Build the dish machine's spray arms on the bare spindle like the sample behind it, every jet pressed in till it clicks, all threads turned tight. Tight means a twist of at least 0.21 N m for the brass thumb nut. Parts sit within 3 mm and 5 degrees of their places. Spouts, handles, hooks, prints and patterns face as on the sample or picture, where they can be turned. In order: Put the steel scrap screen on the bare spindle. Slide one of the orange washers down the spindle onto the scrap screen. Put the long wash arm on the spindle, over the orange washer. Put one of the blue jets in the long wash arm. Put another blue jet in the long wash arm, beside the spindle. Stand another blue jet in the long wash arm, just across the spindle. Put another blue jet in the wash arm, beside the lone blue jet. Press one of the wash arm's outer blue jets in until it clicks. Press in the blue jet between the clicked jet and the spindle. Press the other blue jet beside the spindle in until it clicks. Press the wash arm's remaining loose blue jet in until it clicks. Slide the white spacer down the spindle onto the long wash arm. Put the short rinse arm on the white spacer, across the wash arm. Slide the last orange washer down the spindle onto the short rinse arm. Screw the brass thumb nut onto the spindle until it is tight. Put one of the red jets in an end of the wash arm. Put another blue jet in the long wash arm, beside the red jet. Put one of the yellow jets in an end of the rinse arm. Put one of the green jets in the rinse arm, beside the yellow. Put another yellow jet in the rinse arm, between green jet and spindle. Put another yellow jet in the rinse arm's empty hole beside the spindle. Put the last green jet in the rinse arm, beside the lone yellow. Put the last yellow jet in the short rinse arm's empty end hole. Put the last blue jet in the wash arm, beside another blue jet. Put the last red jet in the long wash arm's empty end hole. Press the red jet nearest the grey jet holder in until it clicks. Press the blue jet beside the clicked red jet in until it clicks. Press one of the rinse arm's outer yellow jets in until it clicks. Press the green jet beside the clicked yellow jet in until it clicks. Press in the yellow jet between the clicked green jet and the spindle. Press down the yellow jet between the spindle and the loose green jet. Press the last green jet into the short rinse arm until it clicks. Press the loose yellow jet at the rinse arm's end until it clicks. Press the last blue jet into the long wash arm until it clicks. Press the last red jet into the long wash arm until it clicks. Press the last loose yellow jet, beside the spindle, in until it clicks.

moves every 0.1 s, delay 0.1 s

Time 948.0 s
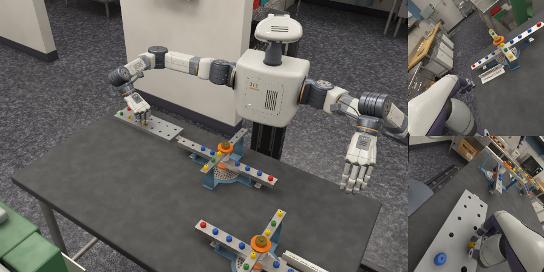C538 R440737579501600499579498439003t515532624i517556626m507543571r490540563l479539557e449702665 L613692451500600500541500591096t515512623i521394624m504394625r487393622l472396602e678692511

R499498500t501508498m500500497r500500497l500500498
R500492500t501507498m500500497r500500497l500500498
R500482501i501491497m500500497l500500498
R505475497i501492497m500500497r500501497l500501498
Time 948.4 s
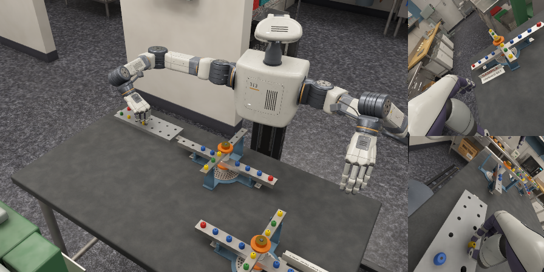C538 R440737579502600499579498439003t515531624i516557626m507544568r490540560l479540554e449702665 L613692451500600500541500591096t515512623i521394624m504394625r487393622l472396602e678692511

R515475491m500500497
R528477483t502507498m500501498l500501499
R539479477i501493498r499502499
R545479473
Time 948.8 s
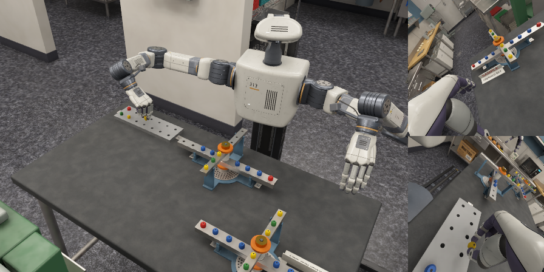C538 R445728576501600499579498439004t515531624i516556625m507544564r490541557l478541552e447700662 L612692451500600500541500591096t515512623i521394624m504394625r487393622l472396602e678692511

R549481471
R549482471
R550484471
R549484471e492485467
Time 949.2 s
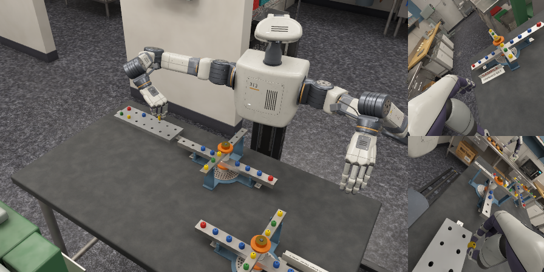C538 R462720565501600499579499439004t515531624i516556626m507545564r490543557l478541552e444697654 L613692451500600500541500591096t515512623i521394624m504394625r487393622l472396602e678692511

R549485471e493481465
R549485470e494479463
R550487470e496478460
R550487470
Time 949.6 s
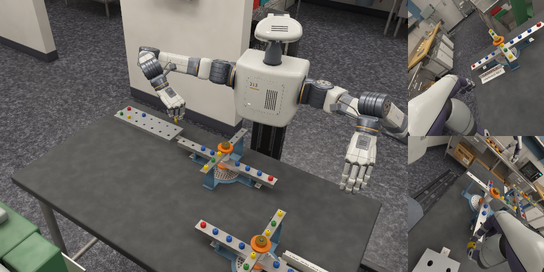C538 R480714554501600499579499439004t515531624i516556626m507545564r490543557l478541552e441691641 L613692451500600500541500591096t515512623i521394624m504394625r487393622l472396602e678692511

R551488470
R550488471
R550490471
R550490470e512475450
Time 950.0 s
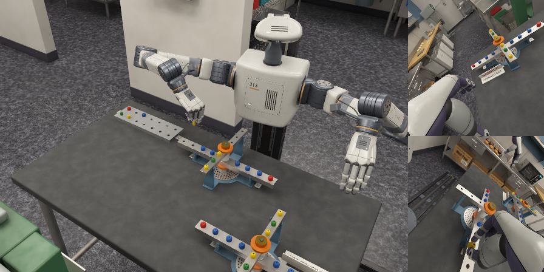C538 R499710542501600499579499439004t515531624i516556626m507545564r490543557l478541552e440682624 L613692451500600500541500591096t515512623i521394624m504394625r487393622l472396602e678692511

R551492469e516475449
R551494470e520475450
R551498470500499500500e523479450
R544504474
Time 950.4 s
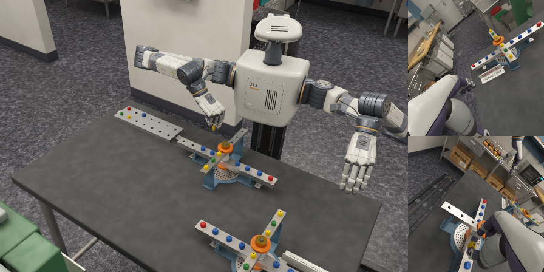C538 R518706530501600499579499439004t515531624i516556626m507545564r490543557l478541552e445673604 L613692451500600500541500591096t515512623i521394624m504394625r487393622l472396602e678692511

R533512480
R519514489
R507509496
R501503499499500500500
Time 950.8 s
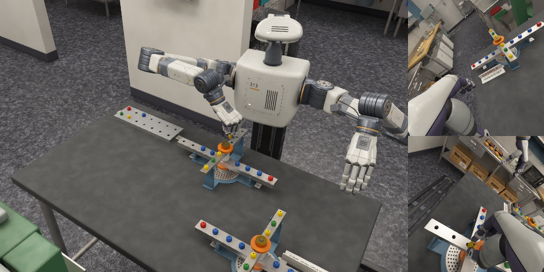C538 R531709521501600500580499440004t515531624i516556626m507545564r490543557l478541552e451669591 L613692451500600500541500591096t515512623i521394624m504394625r487393622l472396602e678692511

hold
R500500500
hold
R501501498
R502501497
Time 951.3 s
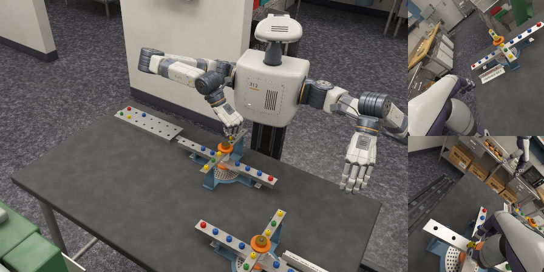C538 R531710521501600499580499440004t515531624i516556626m507545564r490543557l478541552e451670590 L613692451500600500541500591096t515512623i521394624m504394625r487393622l472396602e678692511

R502503497
R501504498
R500508499
R499510500
